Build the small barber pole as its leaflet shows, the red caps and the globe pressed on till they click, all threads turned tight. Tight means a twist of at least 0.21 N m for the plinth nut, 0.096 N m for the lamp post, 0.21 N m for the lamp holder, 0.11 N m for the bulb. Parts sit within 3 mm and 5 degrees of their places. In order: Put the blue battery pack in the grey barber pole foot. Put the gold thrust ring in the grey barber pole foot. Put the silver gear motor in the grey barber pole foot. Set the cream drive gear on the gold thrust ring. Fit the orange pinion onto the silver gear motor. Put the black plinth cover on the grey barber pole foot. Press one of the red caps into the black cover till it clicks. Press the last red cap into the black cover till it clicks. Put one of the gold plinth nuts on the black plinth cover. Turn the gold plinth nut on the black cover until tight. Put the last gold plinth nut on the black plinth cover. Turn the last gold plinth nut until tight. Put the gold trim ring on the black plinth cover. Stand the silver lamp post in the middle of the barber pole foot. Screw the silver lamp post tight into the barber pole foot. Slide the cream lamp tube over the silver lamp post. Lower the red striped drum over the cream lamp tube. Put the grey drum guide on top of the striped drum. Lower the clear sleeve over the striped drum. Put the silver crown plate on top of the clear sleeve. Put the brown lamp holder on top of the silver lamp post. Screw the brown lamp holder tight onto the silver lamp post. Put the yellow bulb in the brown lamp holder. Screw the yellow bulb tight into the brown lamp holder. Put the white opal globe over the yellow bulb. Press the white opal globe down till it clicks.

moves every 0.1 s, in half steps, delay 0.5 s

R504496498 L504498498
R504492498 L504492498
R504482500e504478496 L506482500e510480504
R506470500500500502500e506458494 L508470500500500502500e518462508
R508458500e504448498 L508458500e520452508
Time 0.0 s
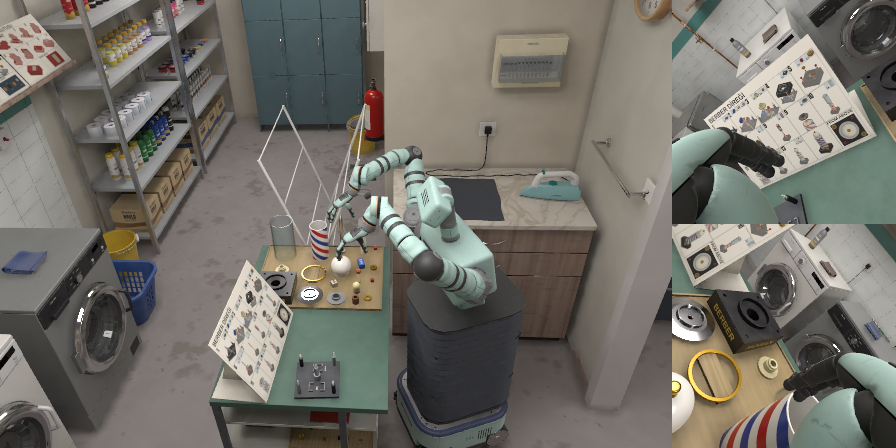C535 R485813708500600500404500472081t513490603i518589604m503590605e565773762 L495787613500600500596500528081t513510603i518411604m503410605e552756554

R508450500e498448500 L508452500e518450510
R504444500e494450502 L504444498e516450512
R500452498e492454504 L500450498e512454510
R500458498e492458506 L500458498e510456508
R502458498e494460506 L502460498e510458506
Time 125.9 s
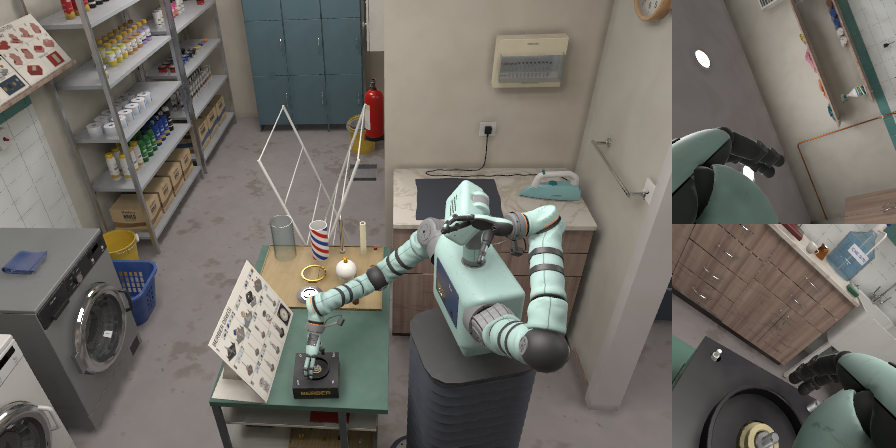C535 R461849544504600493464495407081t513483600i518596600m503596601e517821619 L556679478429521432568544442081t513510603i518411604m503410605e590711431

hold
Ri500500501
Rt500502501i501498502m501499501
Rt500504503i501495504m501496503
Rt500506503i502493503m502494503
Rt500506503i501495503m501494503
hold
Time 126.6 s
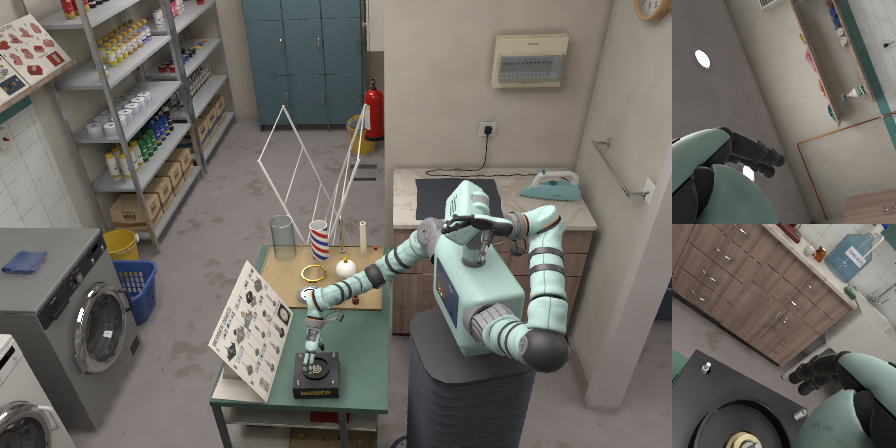C535 R461845544504600493464495407081t513483600i518596600m503596601e515819620 L556679478429521432568544442081t513510603i518411604m503410605e590711431

Rt500502501
hold
hold
R500490502e494484510 L505490503e506494499
R500474502e486456521 L505476503e512480499
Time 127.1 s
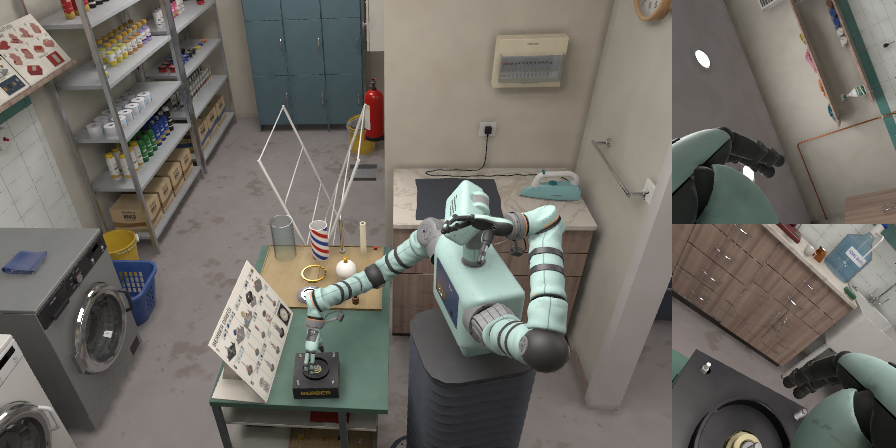C535 R461845544504600493464495407081t513488603i520590604m505591605e515819620 L556679478429521432568544442081t513510603i518411604m503410605e590711431

R502458502e485434524 L507460503e514466499
R502448502e484424522 L507448503e512458499
R503446503e486426519 L503446503e508456500
R502452502e489434515 L500454502e506458499
R502458502e492440510 L500458500e503462497
R500462502e494442510 L500462500e503462497
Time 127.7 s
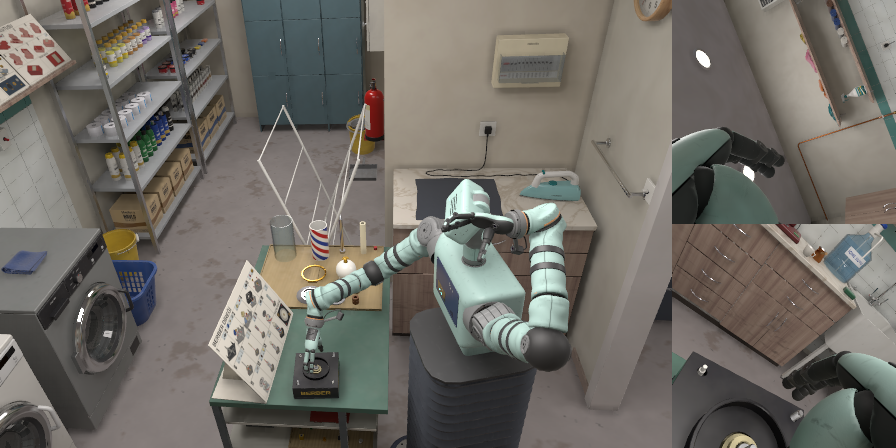C535 R460842544504600493464495407081t513489603i520589604m505590605e513815622 L556676478429521432569544442081t513510603i518411604m503410605e591709431

R500466500e493444508 L500466502e505464497
R500476502e495450507 L502474502e507470494
R502488502e495470505 L502488502
Re497490503
hold
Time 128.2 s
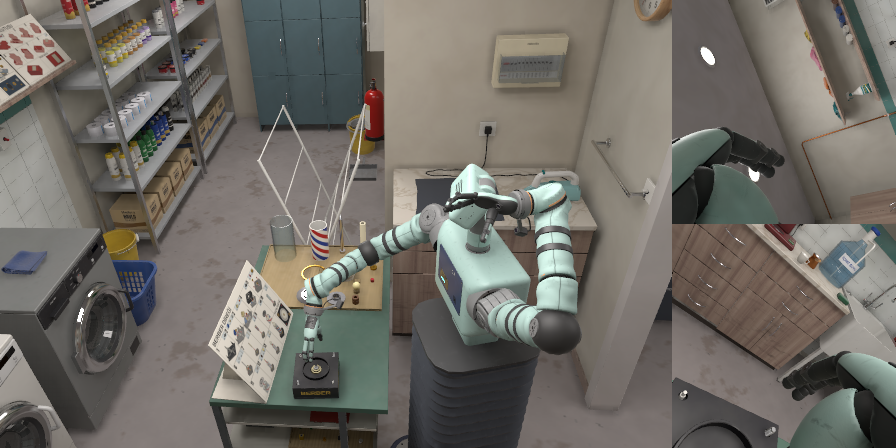C535 R461829544504600493464495407081t513489603i520589604m505590605e510796627 L556663478429521432568544442081t513510603i518411604m503410605e593697431

hold
hold
R507498513500502500500t500504501i500493501m500496500
R514502528t500509501i500487501m500491500
R523506550500504500500t500511501i500486501m500488500
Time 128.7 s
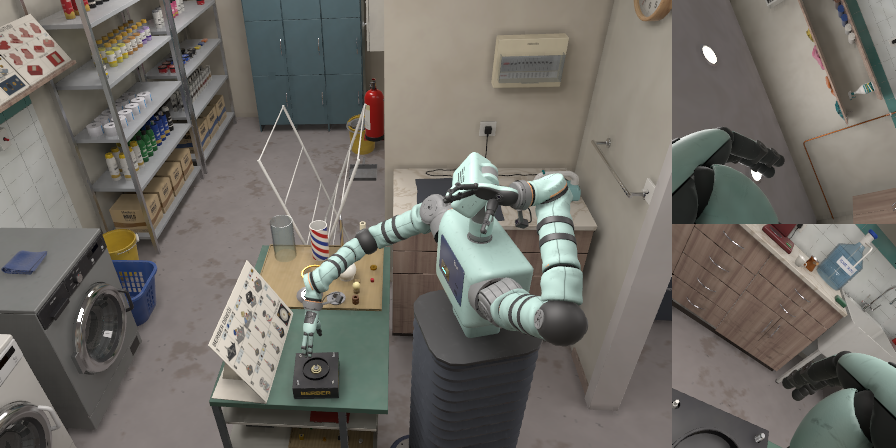C535 R461825544504600493464495407081t513489603i520589604m505590605e508786628 L556659478429521432568544442081t513510603i518411604m503410605e594691430

R532510573502506500500t500513500i500488500m500488500
R539514588502508500500t500512500i500488500m500488500
R543518597502508500500t500512500i500488500m500488500
R544518599502508500500t500513500i500488500m500488500
R543518597502508500500t500511500i500495500m500489500
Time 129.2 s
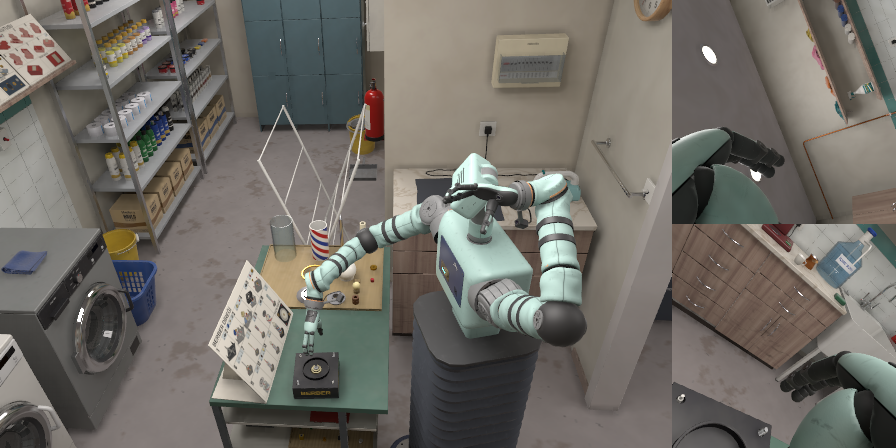C535 R462825547504600493463495407079t513493604i520583605m505586605e510786631 L556659478429521432569544442081t513510603i518411604m503410605e594691430

R541518597502510500500t500504500i500496500m500495500
R541518597502510500500t500503500m500496500
R543518597502508500500t500499500m500499500e574472560
R543518595502508500500t500506499i500496499m500496499
R541518595502508500500t499500500i500499500m500499500
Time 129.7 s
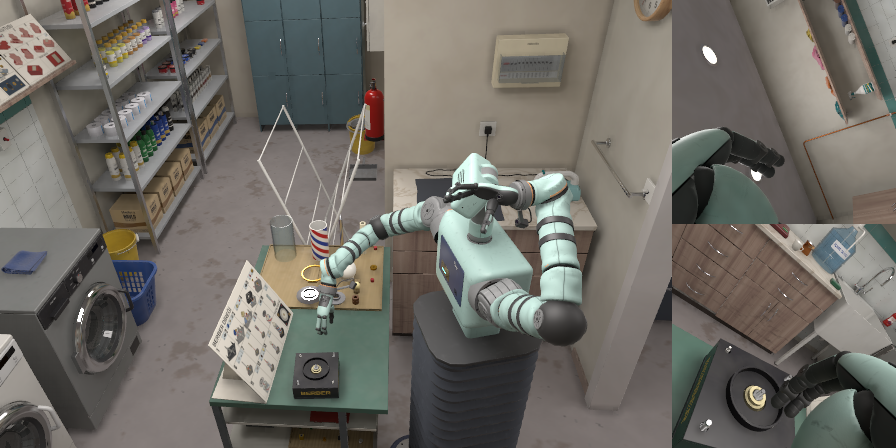C535 R472830571503600495456496410042t513511605i520564605m505567605e524786652 L556658479429521432568544442081t513510603i518411604m503410605e594691430

R541518595502508500500t500507499i500497499m500496499
R541518595502508500500t500500501i500501500m501500500
R541518595502510500500
R541520595502510502500t500498500
R541520595502508502500e557466516
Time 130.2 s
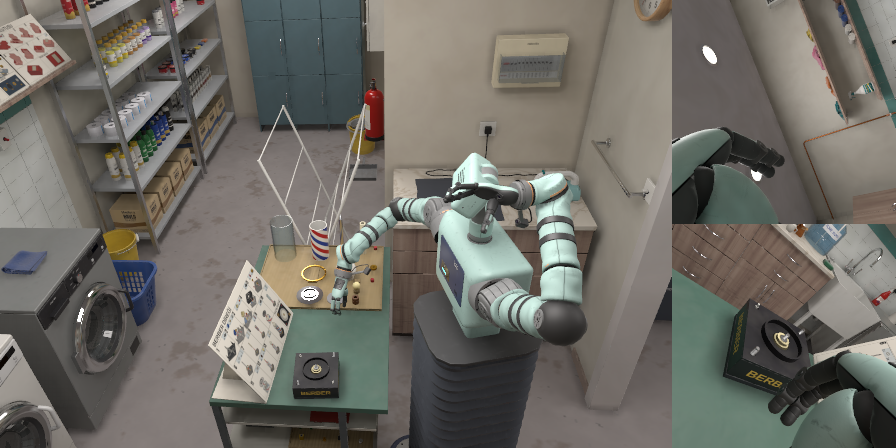C535 R483836598502600496449497414030t513517604i520560605m505560605e544778670 L556658479429521432568544442081t513510603i518411604m503410605e594691430

R541518595504508499500e560476512
R541518595504508499500
R541520595502508500500
R541520595502510500500
R541518595504510501500
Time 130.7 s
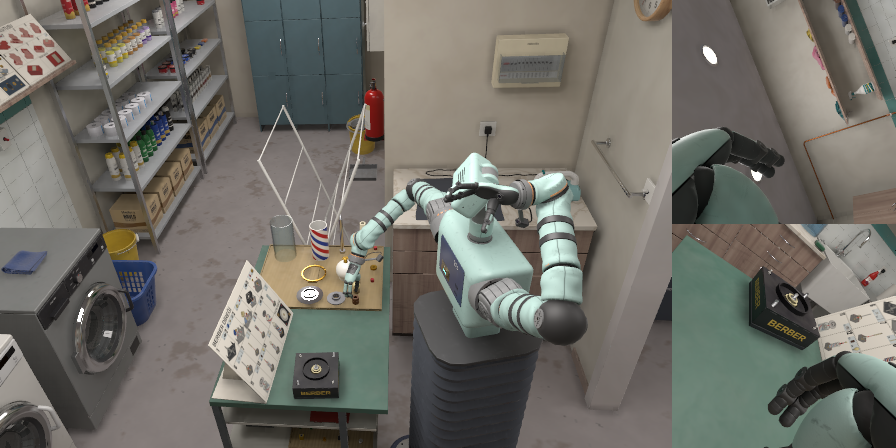C535 R495841624501600496441497419027t513519605i520559605m506559605e561765679 L556658479429521432568544442081t513510603i518411604m503410605e594691430

R538520592504508501500
R533534577502508500500
R525548558502508500500
R513544530502506500500
R502532508
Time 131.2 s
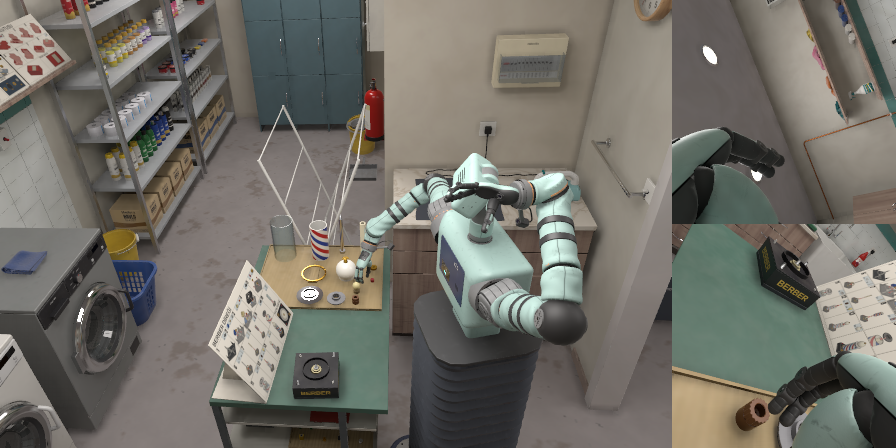C535 R506847651500600498435499424028t513519604i520559605m506559605e578762680 L556658479429521432568544442081t513510603i518411604m503410605e594691430

R498516498
hold
hold
hold
hold
